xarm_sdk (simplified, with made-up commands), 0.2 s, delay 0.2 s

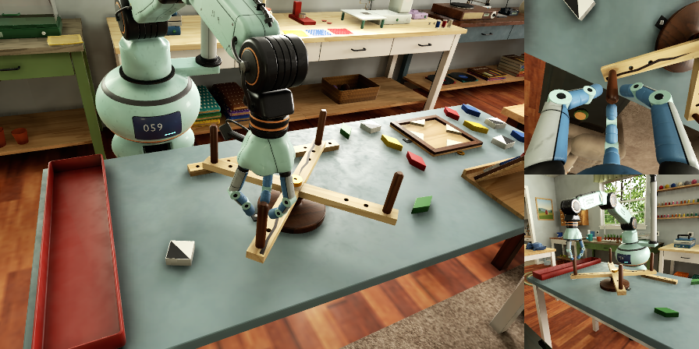R 663 92 958, 3 0 -100, 3 100 0, 29, tips 0 -24 146, 19 11 145, -19 11 145. Base. Camera 1099 -121 1371, -74 35 -58, 39 92 6
arm.set_servo_cartesian([663.1, 92.0, 958.1, -179.9, 1.7, 178.3])
arm.set_gripper_position(174)
arm.move_thumb(0.0, -23.6, 145.8)
arm.move_index(19.3, 11.1, 145.3)
arm.move_middle(-19.0, 10.9, 145.5)
base.move(0.0, 0.0, 0.0)

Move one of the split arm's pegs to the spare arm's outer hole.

arm.set_servo_cartesian([663.3, 93.0, 911.5, -180.0, 1.7, 178.2])
arm.set_gripper_position(191)
arm.move_thumb(0.0, -24.6, 146.8)
arm.move_index(21.3, 12.1, 146.3)
arm.move_middle(-20.0, 11.9, 146.5)
base.move(-0.1, 0.0, 0.0)
